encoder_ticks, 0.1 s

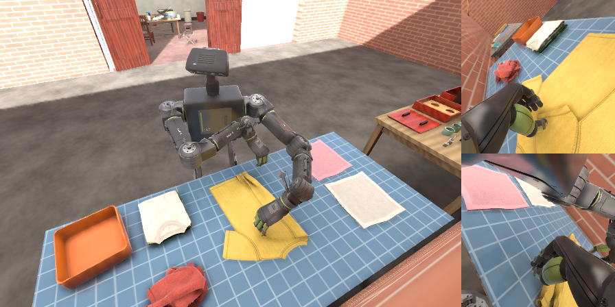R joints 85 -13 -88 113 50 -89 81, 254 206 850, 0 0 -100, 72 69 1, 0, tips 14 40 123, 22 51 126, 4 52 125, -12 53 122, -28 55 109. L joints 74 28 -59 62 96 -82 -55, 581 139 836, 0 0 -100, -12 99 0, 24, tips 15 -27 125, 21 -67 126, 4 -66 125, -12 -67 121, -28 -69 109. Torso joints 286. Base. Camera 984 -68 1607, -73 12 -68, 16 99 0
3021,1897,1048,3333,2619,1037,2969,0,14,40,123,22,51,126,4,52,125,-12,53,122,-28,55,109,2887,2371,1379,2751,3142,1118,1419,24,15,-27,125,21,-67,126,4,-66,125,-12,-67,121,-28,-69,109,286,0,0,2048

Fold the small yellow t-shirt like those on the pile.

3019,1933,1052,3349,2632,1088,2893,24,14,26,123,23,68,127,4,64,126,-12,63,121,-28,68,109,2887,2371,1379,2751,3142,1118,1419,24,15,-27,125,21,-66,125,4,-66,125,-12,-67,122,-28,-69,109,286,0,0,2048
